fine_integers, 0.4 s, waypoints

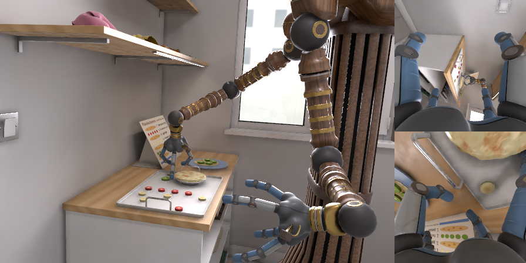R 661 -256 52, 4 -34 -94, 99 12 0, 49, tips 0 -34 164, 146 0 157, 0 35 164, -146 0 158. L 239 561 143, 92 -31 -25, 39 62 68, 195, tips 0 110 179, 110 0 179, 0 -110 179, -110 0 179. Base. Camera 213 1417 512, 20 -97 -16, -98 -21 5
66060,-25562,5247,19031,21359,-3339,4927,0,-3432,16372,14564,14,15714,10,3455,16384,-14580,2,15754,23899,56061,14284,9561,15696,3172,19540,0,10973,17887,10971,3,17885,-38,-10998,17878,-10983,5,17879,0,0,0

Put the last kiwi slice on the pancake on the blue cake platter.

67389,-25077,5247,19029,21357,-3327,4957,0,-3452,16385,14531,15,15772,10,3484,16400,-14585,2,15748,23900,56027,14312,9537,15731,3208,19540,0,10976,17883,10971,3,17885,0,-10976,17883,-10983,5,17879,-73,18,1
